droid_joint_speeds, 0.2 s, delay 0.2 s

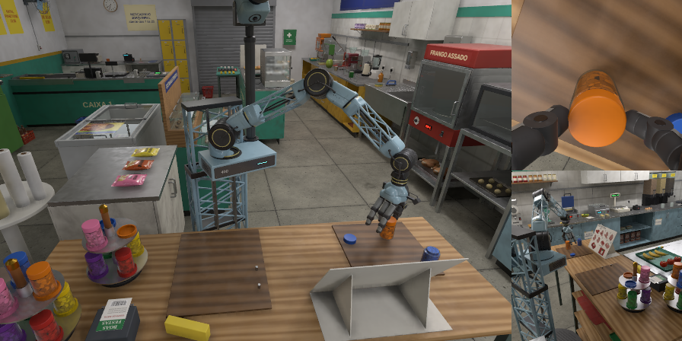R joints -52 55 -24 77 25 53 111, 694 494 123, 0 -1 -100, 1 -100 1, 47, tips 0 -36 175, 30 98 175, 0 34 177, -30 95 176. Torso joints 648. Base. Camera 1375 -521 899, -79 42 -45, 47 88 0

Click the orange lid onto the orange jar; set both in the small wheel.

[0.13, -0.45, 0.01, 0.70, -0.09, -0.28, -0.45, 0.79, 0.000, -0.005, 0.000, 0.000, 0.000, 0.000, 0.000, 0.005, 0.000, 0.000, 0.000, 0.000, 0.000, 0.000, 0.000, 0.00]
